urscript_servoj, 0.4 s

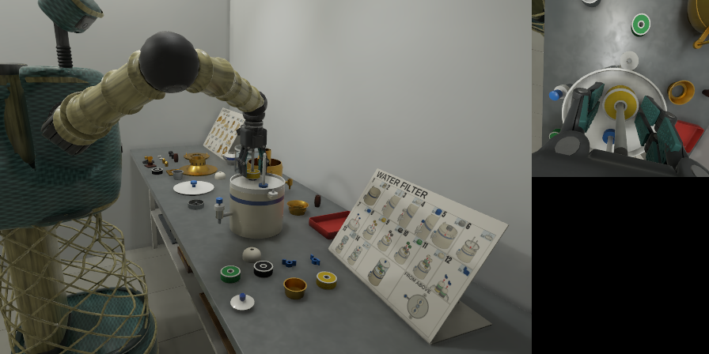R joints 135 57 45 121 -73 -74 -40, 621 -297 207, 1 0 -100, 100 4 1, 63. Torso joints 549. Base. Camera 204 -1388 557, 38 87 -31, 92 -38 4
servoj([2.3608, 0.9890, 0.7814, 2.1045, -1.2654, -1.2928, -0.7057])
rq_move(112)
set_torso([0.549])
set_base([0.000, 0.000, 0.0000])

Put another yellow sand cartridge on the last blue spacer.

servoj([2.3921, 0.9870, 0.7888, 2.0983, -1.2348, -1.3191, -0.7151])
set_base([0.000, 0.000, 0.0001])
